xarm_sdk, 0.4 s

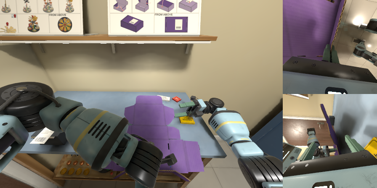R 611 -205 96, -13 99 -5, 29 -1 -96, 96. L 373 -9 9, 22 -1 -97, -97 3 -22, 3. Base. Camera 233 0 465, 83 0 -56, 0 -100 0
right.set_servo_cartesian([610.9, -204.5, 96.4, -93.2, -16.3, 8.6])
right.set_gripper_position(739)
left.set_servo_cartesian([372.9, -9.2, 9.1, -167.0, 0.0, -91.7])
left.set_gripper_position(20)
base.move(0.0, 0.0, 0.0)

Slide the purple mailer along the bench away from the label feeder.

right.set_servo_cartesian([611.5, -170.1, 95.6, -93.1, -15.8, 8.6])
right.set_gripper_position(694)
left.set_servo_cartesian([373.2, -9.2, 8.7, -167.1, -0.2, -91.6])
left.set_gripper_position(0)
base.move(0.1, 0.0, 0.0)
